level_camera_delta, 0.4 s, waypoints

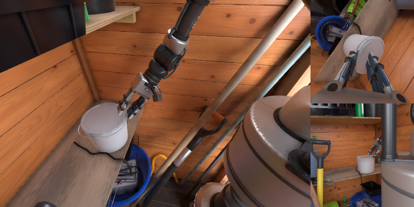R -117 377 406, -62 77 -19, -73 -64 -22, 34. Camera 551, 0 65 76, 100 0 0

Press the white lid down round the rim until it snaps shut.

R441492492500500501466
